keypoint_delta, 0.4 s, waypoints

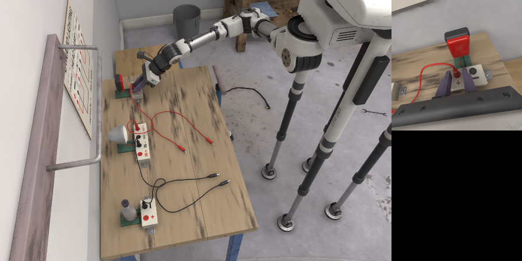R -280 946 974, -74 66 -14, -19 1 98, 26. Camera 992, -2 79 61, 100 2 0

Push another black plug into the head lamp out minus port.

R561434410564553513562552513
